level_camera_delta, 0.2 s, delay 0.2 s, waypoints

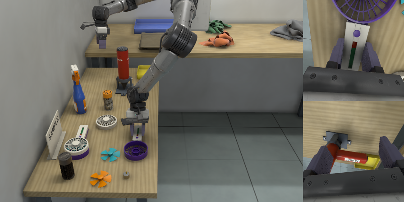R -294 587 1623, -7 99 -10, -28 8 96, 94. L -68 792 1054, -2 95 -32, -100 0 5, 37. Base. Camera 830, 0 51 86, 100 1 0

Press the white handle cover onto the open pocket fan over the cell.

R500501501 L501504500501500500490 B500500500
